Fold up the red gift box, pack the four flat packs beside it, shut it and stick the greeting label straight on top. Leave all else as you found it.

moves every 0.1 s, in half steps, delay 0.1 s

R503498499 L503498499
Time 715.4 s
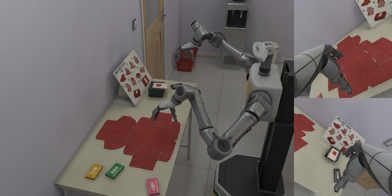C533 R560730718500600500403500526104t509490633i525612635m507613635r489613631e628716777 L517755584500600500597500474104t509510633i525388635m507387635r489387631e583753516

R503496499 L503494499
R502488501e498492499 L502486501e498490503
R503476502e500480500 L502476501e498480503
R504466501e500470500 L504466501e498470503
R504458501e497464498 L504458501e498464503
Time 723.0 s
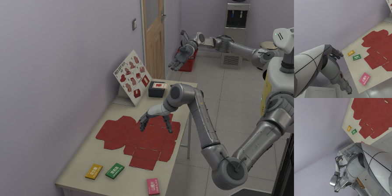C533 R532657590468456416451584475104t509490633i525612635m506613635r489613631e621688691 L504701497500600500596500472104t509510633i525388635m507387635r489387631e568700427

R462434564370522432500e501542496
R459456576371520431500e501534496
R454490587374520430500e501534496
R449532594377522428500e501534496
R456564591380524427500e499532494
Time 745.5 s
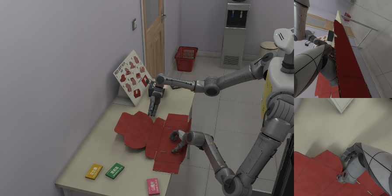C533 R493783639474540412489589544054t513516634i525586635m506586635r489587631e593735639 L529797572440579510494508401079t511497634i524402636m506401635r489401631e592765464

L499524494501498496500i502498500
Li503498500
R500500500502500501500 Lt500498500
Li504498500
hold
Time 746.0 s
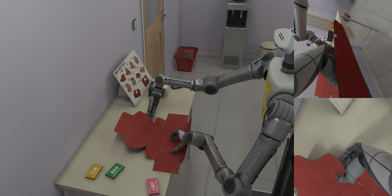C533 R492783640471537412488590542054t513516634i525586635m506586635r489587631e593734640 L529798572440580510494508400080t511498634i523402635m506401635r489401631e592765464

hold
Li504499500
R501498498
Lt500498500i505499500
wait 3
R494512477 Li505499500
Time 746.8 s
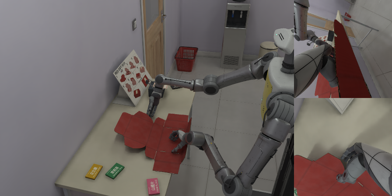C533 R492783640471537412488590542054t513516634i525586635m506586635r489587631e593734639 L529798572440580510495509401080t511497633i524401635m506401635r489401631e592765464

R488522453 Lt500497501
R486518442
R488506446
R489500447
R491498448499500502500 Li505499500
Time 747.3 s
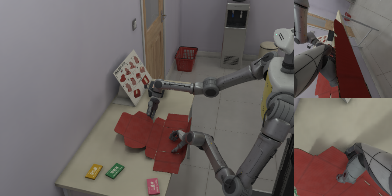C533 R489787629471537412488590542054t513516634i525586635m506586635r489587631e592736634 L528797572440580510495509400079t511497634i525401635m506401635r489401631e592765464

R497490457498498511500
R508480467496496521500
R523468479492496533500e561572502
R536458490492494545500e581580523
R546458492493490550500e592576535 Li505499501
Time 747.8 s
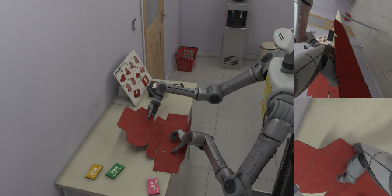C533 R490782620468531410474588540054t513516634i525586635m506586635r489587631e599747630 L528797572440580509496509400079t511497634i525401635m506401635r489401631e592765464

R552460491496490550500i501499501e595564542
R557466490499492548500e595556534
R561470488501494546500e590552512
R562476486503494543500
R562480486504496541500 Li506499500
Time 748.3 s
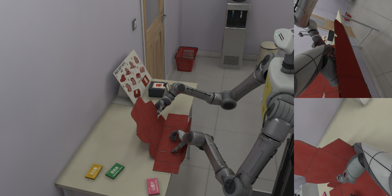C533 R503771617464515408436568536054t513516634i526586636m506586635r489588631e624765637 L529797572440580510495509401079t511497634i525402636m506401635r489401631e592765464

R565488486505498539500
R566496484506500538500i499500499r500496500e585534494 Lt501497500
R566506484507502533500e590526505
R566514484508502532500r500494500e588524498
R564522483508502532500i500501500
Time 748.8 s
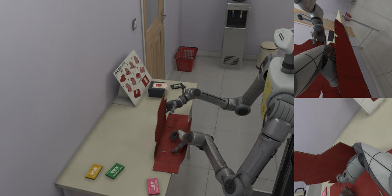C533 R520769613461508408417539539054t513516634i525585635m506586635r489590632e648775635 L529797572440580510495509401079t511497634i525402636m506401635r489401631e592765464

R560528482506504531500r499494499
R557534483506504531500r499493499 Li505499499
R545534487505504525500 Lt501496501
R496502499498498496500r499493499
R441466513490492464500 Li504499500
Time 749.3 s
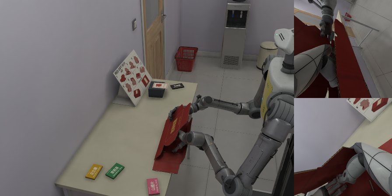C533 R536775610455503411411511545054t513516634i525586635m506586635r489588631e668779631 L529797572440580510495509401080t511497634i526401635m506401635r489401631e592765464

R406460522487490451500
R395474524488492446500 Li504499501
R399492522487496443500r500498500
R406508522490502443500
R425518527501506448500r500501501
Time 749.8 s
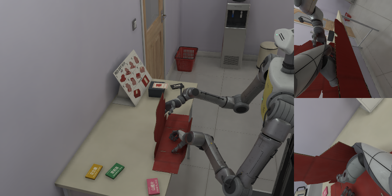C533 R515769615463508407421549536054t513516634i525586635m506586635r488583630e640771639 L529797572440580510495509401079t511497634i526402635m506401635r489401631e592765464

R447522539514508454500r500503501 Li503499500
R483524561532512466500r500504501
R516526573550510476500
R524522557555496479500
R514516529550480478500
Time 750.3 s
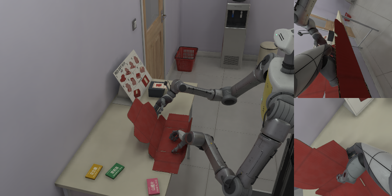C533 R505777628464538415446566553054t513516634i525586635m506586635r488586632e625761647 L529797572440580510495509401079t511497634i525401635m506401635r489401631e592765464

R507514512547468476500
R506514506547464476500 Li503499501
R506514502545464475500
R506512502544466477500
R507514500544464477500 L499526497
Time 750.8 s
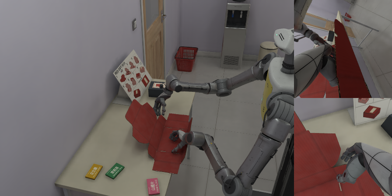C533 R510783633496577436442550564054t513516634i525586635m506586635r488587632e615749654 L529797572440580511494509401079t511497634i525401636m506401635r489401631e592765463

R507514500542466477500 Li503499500
R503508499527480484500
R500502500 Lt501496500
hold
hold
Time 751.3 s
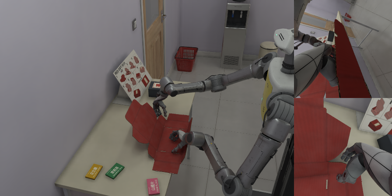C533 R512786634521590462435542563054t513516634i525586635m506586635r488587632e606741653 L529797572440580511494509401079t511497634i525401636m506401635r489401631e592765463

Li503499499
hold
hold
R498502499
hold
hold
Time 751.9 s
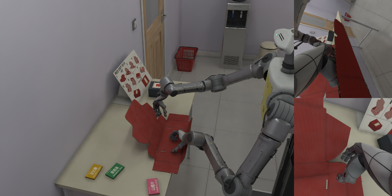C533 R512786634521590462435542563054t513516634i525586635m506586635r488587632e606741653 L529797572440580510495509401079t511497634i525401635m506401635r489401631e592765464

Li502500501
hold
R503506495503486502500
R509516487511464505500
R514524483517450507500 Li503500501
R515526481517446507500
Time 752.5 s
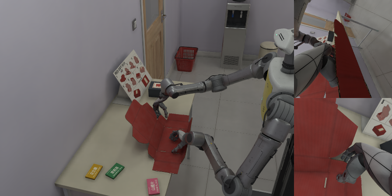C533 R513788632524592471424537553054t513516634i525586635m506586635r488587632e607742654 L529797572440580511494509401079t511497634i525401635m506401635r489401631e592765463

R517524485517448507500
R521516490516454508500e522500524 Li503500500
R531500501512464511500 Lt501496501
R542480516507480512500
R550470512501490513500
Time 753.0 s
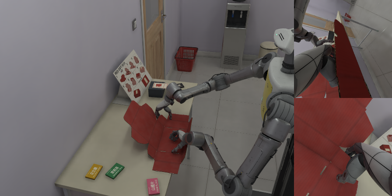C533 R520792631523597495405524522055t513516634i525587635m506586635r488587632e613743660 L529797572440580511494509401079t511497634i525401636m506401635r489401631e592765463

R549464492502490516500i500498500
R541472467503490517500 Li503500500
R531484446502490516500
R517498435501490517500
R504512433501488517500i501498500
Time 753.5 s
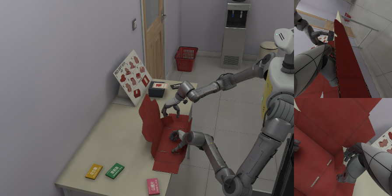C533 R530785625508600499401508514054t513516634i524586635m506586635r488587632e625747667 L529797572440580510494509401079t511497634i525402635m506401635r489401631e592765463

R489524437501488517500
R476534446501490517500
R466534453501490517500e492520468
R466536458502490516500e489516469
R473528468499494512500i500502501e492514473
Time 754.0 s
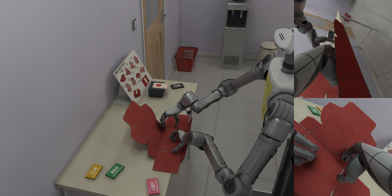C533 R524792610492600501400492504053t513516634i525584635m506586635r488587632e626754659 L529797572440580510494509401079t511497634i525401635m506401635r489401631e592765464

R485516483500498507500
R506494509499502497500
R533470541498508484500
R546444557498512482500i500502499
R546426550498508484500 Li504500501
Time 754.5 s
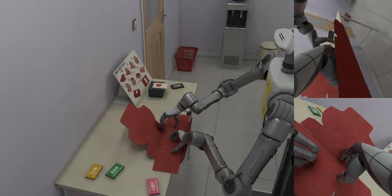C533 R526790612495600500400495506054t513516634i525586636m506586635r488587632e626754658 L529797572440580510494509401079t511497634i525401635m506401635r489401631e592765464

R535422533501500488500i500501499
R521430519500486493500e493456543 Lt501495500
R507452512497470493500i500499500
R492476509494454494500
R483492508493442496500 Li503501500
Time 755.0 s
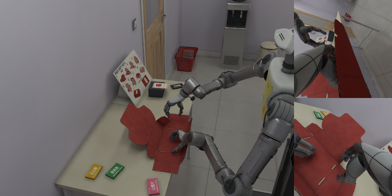C533 R533774618502600499400502493054t513516634i525586635m506586635r488587632e627745670 L529797571440579511494509401079t511496634i525401636m506401635r489401631e592765463

R481498507492438494500
R481498507492440494500
R481496507491440496500 Li503501500
R482498505491440496500 Lt501495501
R481498507493440496500
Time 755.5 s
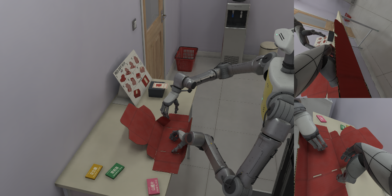C533 R528774619508600495420504440054t513516634i525586635m506586635r488587632e622731677 L529797572440580511494509401079t511497634i525401635m506401635r489401631e592765463

R479496506493440496500
R479496503492440494500
R480498501492440494500
R482496502493440496500
R487496501493452496500
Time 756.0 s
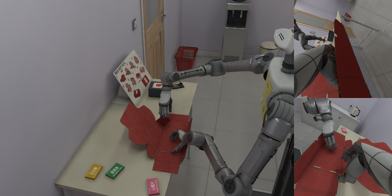C533 R523774620515599496464501407054t513516634i525586635m506586635r488587632e607722671 L529797572440580510494509401079t511497634i525402635m506401635r489401631e592765464

R493496500497476498500
hold
hold
hold
hold
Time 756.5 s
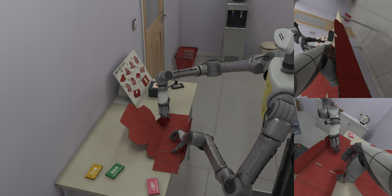C533 R522773621517599496480499402054t513516634i525586635m506586635r488587632e600719665 L529797572440580510494509401079t511497634i525401635m506401635r489401631e592765464

R497514501499500497500t500502500i500499500m500499500r500498500
R497526501499498494500t501505500i500495500m500495500r500495500
R496532499497498493500r500495500
R496530499496498495500t501504500i500495500m500495500r500494499
R496530499499498494500t501503500i500496500m500496500r500494499
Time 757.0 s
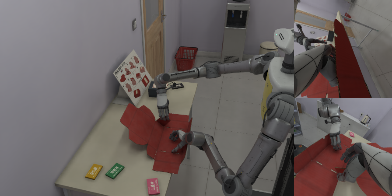C533 R522779620520598494481498402045t514520634i525581635m506582635r488582632e598721662 L529797572440580510494509401079t511497634i525401635m506401635r489401631e592765464

R496530499499498494500t500503500i500496500m500496500r500495500
R496528499499500494500t500503500i500496500m500496500r500496500
R497528498499498494500t500503500i500496500m500496500r500495500
R497528501499498494500t501503500i500496500m500496500r500495500 Lt501494500
R498528499498498496500t501504500i500496500m500496500r500495500
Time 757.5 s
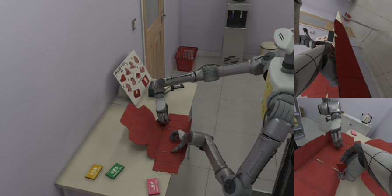C533 R521787620526596493483497402034t514524634i525575635m506575635r488573631e594722655 L529797572440580510495509401079t511497634i525401635m506401635r489401631e592765464

R498518499i500496500m500496500r500495500
Rt501503500i500496500m500496500r500495500
Rt501503500i500496500m500496500r500495500
Rt501503500i500496500m500496500r500495500 Lt501495501
Rt501503500i500496500m500496500r500495500
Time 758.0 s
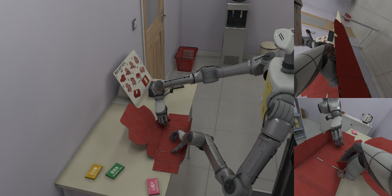C533 R520790620527596492483497401023t515529634i525569635m506569635r488566631e591723650 L529797572440580511494509401079t511497633i525401635m506401635r489401631e592765463

Rt501504500i500496500m500496500r500495500
Ri500496500m500496500r500495500
Rt501504500i500496500m500496500r500495500
Ri500496500m500495500r500495500
R501500498500502500500t501504500i500496500m500495500
